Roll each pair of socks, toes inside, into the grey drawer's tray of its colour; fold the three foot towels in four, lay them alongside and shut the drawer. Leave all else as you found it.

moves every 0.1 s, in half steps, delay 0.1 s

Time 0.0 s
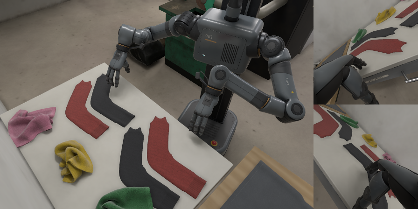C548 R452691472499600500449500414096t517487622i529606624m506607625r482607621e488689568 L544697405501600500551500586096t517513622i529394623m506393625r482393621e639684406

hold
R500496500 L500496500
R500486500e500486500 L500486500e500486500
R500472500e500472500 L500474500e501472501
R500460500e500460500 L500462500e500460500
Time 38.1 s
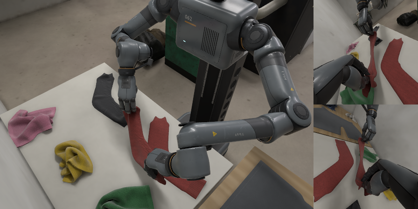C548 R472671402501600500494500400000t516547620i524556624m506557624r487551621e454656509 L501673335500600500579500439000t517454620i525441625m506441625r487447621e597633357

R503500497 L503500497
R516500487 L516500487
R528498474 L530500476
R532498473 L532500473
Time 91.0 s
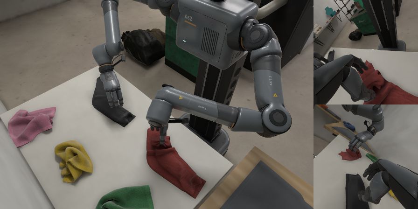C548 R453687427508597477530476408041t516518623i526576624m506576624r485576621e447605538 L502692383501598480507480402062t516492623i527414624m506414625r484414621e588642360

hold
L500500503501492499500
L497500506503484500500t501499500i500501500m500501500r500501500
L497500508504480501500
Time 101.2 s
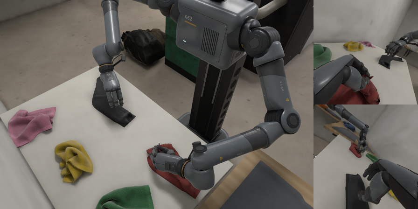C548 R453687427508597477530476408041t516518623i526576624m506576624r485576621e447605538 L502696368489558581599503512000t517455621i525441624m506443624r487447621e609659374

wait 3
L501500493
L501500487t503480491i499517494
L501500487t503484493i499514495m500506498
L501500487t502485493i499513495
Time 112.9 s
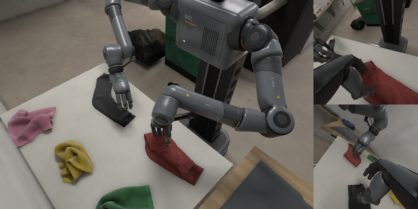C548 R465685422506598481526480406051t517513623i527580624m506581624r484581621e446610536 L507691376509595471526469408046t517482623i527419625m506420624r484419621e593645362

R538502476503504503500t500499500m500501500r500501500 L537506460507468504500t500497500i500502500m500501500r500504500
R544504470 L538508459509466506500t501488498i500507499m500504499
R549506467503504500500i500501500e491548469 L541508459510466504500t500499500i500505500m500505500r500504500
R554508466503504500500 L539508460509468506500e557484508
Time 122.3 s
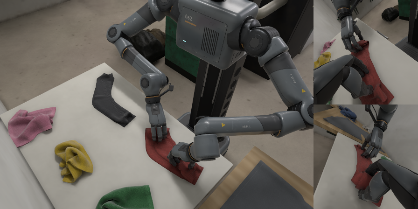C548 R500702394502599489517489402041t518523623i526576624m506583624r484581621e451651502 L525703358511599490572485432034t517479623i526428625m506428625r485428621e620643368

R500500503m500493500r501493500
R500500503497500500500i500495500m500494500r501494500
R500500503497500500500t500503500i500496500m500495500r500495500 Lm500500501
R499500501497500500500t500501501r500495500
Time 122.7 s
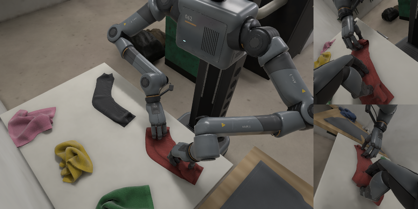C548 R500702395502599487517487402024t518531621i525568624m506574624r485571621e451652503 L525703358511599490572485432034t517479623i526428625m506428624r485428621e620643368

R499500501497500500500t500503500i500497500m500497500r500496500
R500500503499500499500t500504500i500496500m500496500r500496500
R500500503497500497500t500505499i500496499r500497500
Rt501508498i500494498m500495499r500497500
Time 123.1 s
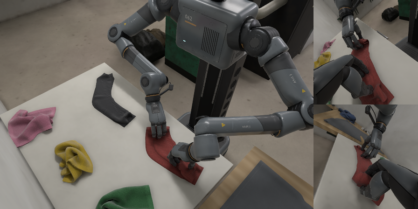C548 R500702395502599485517485403018t518533622i525565624m506570624r486566621e451652505 L525703358511599490572485432034t517479623i526428625m506428625r485428621e620643368

R499500501497500500500i500494498m500496499r500497500
R499500501497500500500t501507498r500497500
R500500503497500500500i500495500m500497500
R500500503497500500500t500506498i500495499r500498500
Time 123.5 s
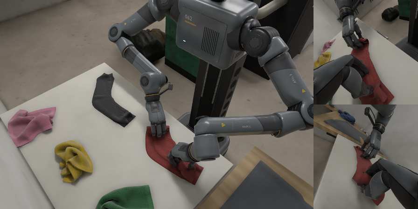C548 R500702395503599483517483403011t518536621i525562623m506565623r486563621e452652506 L525703358511599490572485432034t517479623i526428625m506428625r485428621e620643368

R499500501497500500500t500507498
R499500501497500500500i500494498m500497499r500498500 Li500498500
hold
R501500501499500499500t501507498
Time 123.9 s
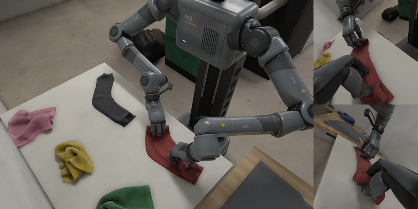C548 R500702396503598481517481403009t517537621i525561623m506564624r486561621e452653508 L525703358511599490572485432034t517479623i526428625m506428625r485428621e620643368

Rm500498500 Lm500499500
Rr500499500
Rt501508498i499494499
hold
Ri499493498m500497499r500499500 Lm500500501
Rt501509497i499492498r500498500
hold
Rm500497499
hold
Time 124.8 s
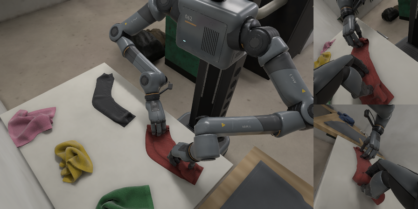C548 R500702396504598480517480403008t517537622i525560624m506562624r486558622e452653509 L525703358511599490572485432034t517479623i526428625m506428625r485428621e620643368

hold
R499498499501500501500 L504496499
R500496497504500501500 L506488497
R501494496507500501500 L507480496
R501492496511500503500t501510497m500497499 L508476494i500501500m500500499
R500490494514500503500 L511476494
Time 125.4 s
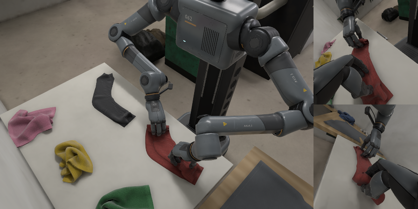C548 R500701396503599483517483403008t517537622i525560624m506562624r486558622e452652507 L526700357511599490572485432035t517479623i526427625m506428625r485428621e621642368

R501492493516500501500r500499499 L513478493
R500494492520498503500i499492498 L516482493501498501500
R500494492524496504500 L518484490r500499500
R500494489527494507500m500497499r500499500e488460435 L520486489501498501500
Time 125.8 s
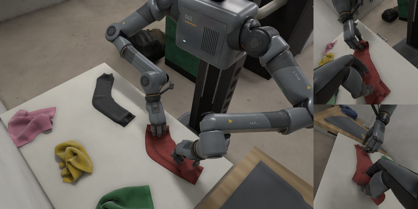C548 R500700395501600495517495402008t517537622i525560624m506562624r487557621e449648499 L529696356511599490573485433035t517479623i526428625m506428624r485428621e623639368

R501494487531492508500t501511496i499492497 L521486487501496501500t500501500i500499500m500499500
R503494486533492507500 L524486487503496503500
R501496487533492507500m500497499 L525486486503496503500t500502500m500499500r500499500
R503498489531492508500 L527486484504494504500t500501500i500499500m500499500
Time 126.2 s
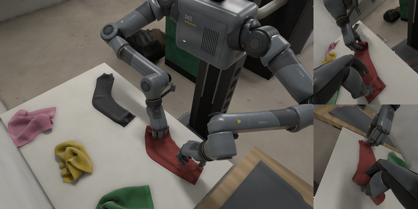C548 R501698393496598518522518404007t517537622i525559624m506561623r487556621e448640484 L534693353510599492574487434036t517479623i526427625m506427624r485427621e628635369

R503498489531492508500 L528486483504494504500t500501500i500499500m500499500r500498500
R504500487530492510500 L528486483504494504500t500501500m500499500
R503502486530494510500 L530488484503492503500t500502500i500499500m500498500
R503504486530494510500 L530490484503492503500i500499500
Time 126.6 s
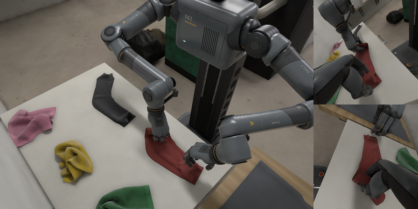C548 R501698391488591540526541413007t517537622i525559624m506561623r487556621e452635470 L539689350507600495578492437038t517480623i526426625m506426624r485425621e633632371

R504504487530492510500 L527490484504494504500i500498500r500499500
R506506486528492511500 L525490486504494504500
R506506486527494510500 L524492487503494503500t500501500m500499500r500499500
R506504489524494510500 L523492489503494503500
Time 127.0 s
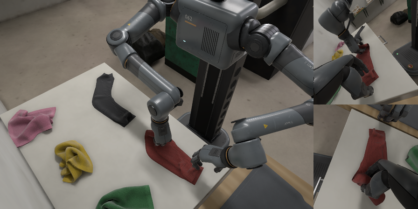C548 R502699389479579558526562426007t517537622i525559624m506561623r487556621e461632456 L545687346504600498581496441041t517482623i526424625m506424624r485424621e638629374

R504504490521494510500 L520494489501496504500t500501500i500499500m500499500r500499500e514486508
R503504492517494508500 L518496490501496504500
R503504494513496504500m500498500 L514498491503496503500
R500504497506498503500 L507498496
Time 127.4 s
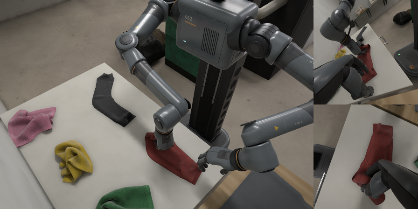C548 R503699387472566570525575438006t517536622i525559624m506559623r487556621e470631447 L550686344501600500583499445043t516483623i526423625m506423624r485424621e641626376

hold
R499502501500500500500i499492498
Rr500499500
hold
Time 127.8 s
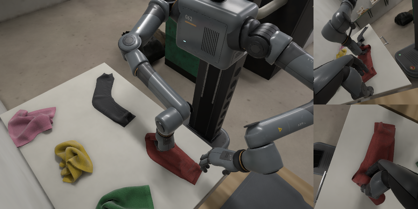C548 R503699387470564571524577441006t517536622i525559624m506558623r487556621e472631446 L551686343500600500584500445043t516483623i526423625m506423624r485423621e641626376

Rt502513496
L500500500
Rm500499500
Rm500498500r500499500
hold
Ri499492497
Rt502514495m500498499
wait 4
R500500500493500496500
R500500500484500493500t501514496
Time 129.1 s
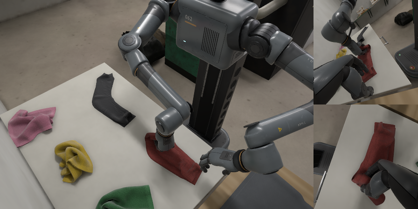C548 R503699387471564571524577440006t517536623i525558624m506558623r487555621e472631446 L551686343500600500584500445043t516483623i526423625m506423624r485423621e641626376

R500498500482500493500t501510497i500494498m500499500r500501500
R501496499483502492500t500501500i500501500m500502501r499506500
R501498499483502492500t500495501i500504501m500504501r499509500e472500526
R501498499480500492500r499507500
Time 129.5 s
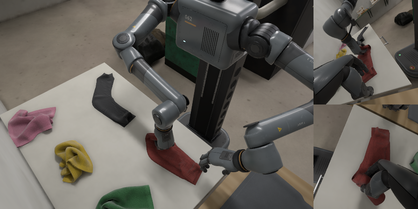C548 R503699386475575562528567431009t517535623i525560625m506560624r486558621e467632450 L551686343500600500584500445043t516483623i526423625m506423624r485423621e641626376

R501496499480500492500t500492500i501506500m500507500r499507500
R501496501483500492500t500496500i500503500m500503500r500501500
R500498500484500493500t500493500i501507500m500506500r500505500
R500498497486500494500t500498500i500502500m500501500r500502500
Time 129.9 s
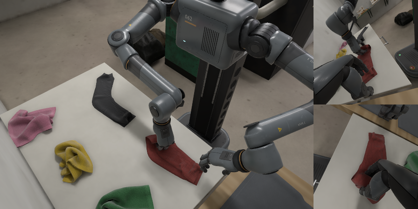C548 R503699386479584551532555422021t517528624i525565625m506566625r486565621e461632456 L551686343500600500584500445043t516483623i526423625m506423624r485423621e641626376

R503500497486500494500t500495500i500505500m500505500r499507500
R503500497486500494500t500499500i500501500m500501500r500502500
R501498499487500493500t500495500i500505500m500506500r499506500
R500498497489500494500t500499500i500501500m500502500r500501500
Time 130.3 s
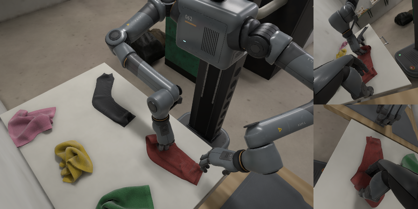C548 R504698384483590541534545417029t517524624i526570625m506569625r485570621e458634461 L551686343500600500584500445043t516483623i526423625m506423624r485423621e641626376

R501500499487500496500t500494500i501506500m500506500r499506500
R501500499487500496500
R501500499493500496500m500504500
hold
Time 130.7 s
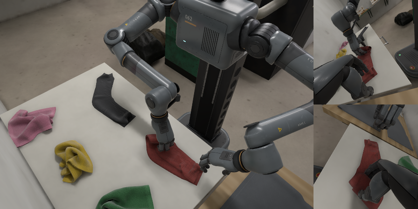C548 R504699384486593533535536414040t516519624i526575625m506575625r485575621e455635465 L551686343500600500584500445043t516483623i526423625m506423624r485423621e641626376

hold
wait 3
Ri500499500m500499500r500499500
R501498496497500500500t500498500i500501500m500501500r500502500
R504496493496500499500
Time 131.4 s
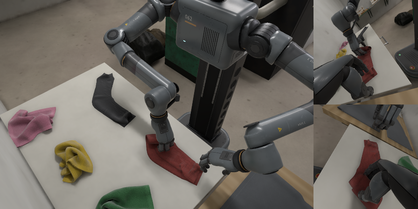C548 R504699384487593533535536414042t516518624i526576625m506576625r485576621e455636465 L551686343500600500584500445043t516483623i526423625m506423624r485423621e641626376

R504494493494500497500t500497500i500504500m500504500r500504500
R504492493492500497500t500498500i500502500m500502500r500502500
R500488497490500496500t500496500i500504500m500504500r500504500
R499484501487500493500t500498500i500501500m500502500r500501500
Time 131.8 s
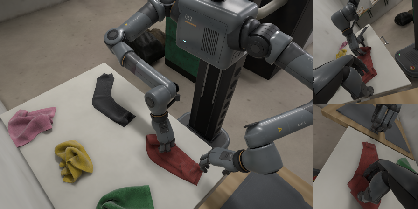C548 R505697382488595529536531412047t516515624i526578625m506579625r485579621e455636466 L551686343500600500584500445043t516483623i526423625m506423624r485423621e641626376

R497478508482500493500t500496500i500504500m500504500r500504500
R496474513477500492500t501498500i500502500m500502500r500501500
R494480514476500490500t501496500i500504500m500504500r500504500e476506555
R494490517475500489500t500498500i500502500m500502500r500502500
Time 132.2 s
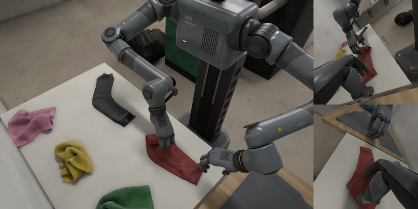C548 R505693382493598516537517409054t516512624i527582625m506582625r484582621e451637474 L551686343500600500584500445043t516483623i526423625m506423624r485423621e641626376

R493496521472500486500t500496500i500503500m500503500r500504500
R490500524469500486500
R490502527469500486500t500497500i500503500m500503500
R490502527469500486500r500502500
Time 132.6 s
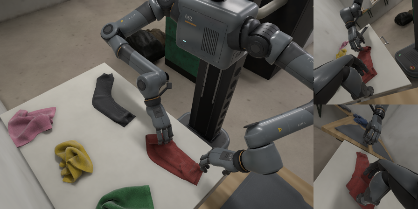C548 R503692386502600494538494408060t517508624i527585625m506585625r484585621e448642489 L551686343500600501584500445043t516483623i526423625m506423624r485423621e641626376

R493502524472500489500
R494504520479500490500
R496502510489500494500
hold
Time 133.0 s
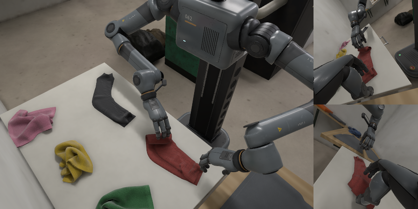C548 R502692390511596474536472411063t517507624i527586625m506587625r484587621e449648505 L551686343500600500584500445043t516483623i526423625m506423624r485423621e641626376

hold
hold
R497494506 L494498503499504499500t500501500
R494486511 L487498504499508499500m500499500r500499500
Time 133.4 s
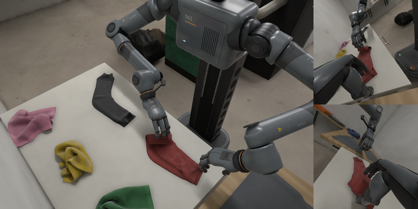C548 R501692390511596473536471412063t517507624i527586625m506587625r484587621e449648506 L551686343500600500584500445043t516483623i526423625m506423624r485423621e641626376

R489484517 L480498506499512499500
R485486521 L473498507497514497500t500501500i500499500
R476490527500502500500 L466496511497518497500
R466494537m500499500r500499500 L463496514496520496500t500501500m500499500r500499500
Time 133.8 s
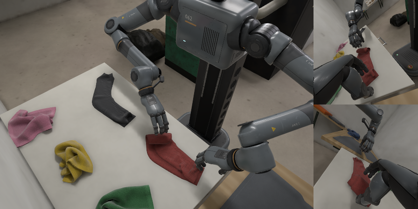C548 R499689394511596473536471412063t517507624i527586625m506587625r484587621e447645510 L547685344502600499579498439044t516483623i526423625m506422624r485423621e637627373

R453496547500504500500 L462496519496520496500
R441498557503506500500t500501500i500499500 L460496520496520496500
R431498564503508500500t500504500r500499500 L459498521494520494500
R425498570503508500500t500502500m500499500r500499500 L458500523494522494500
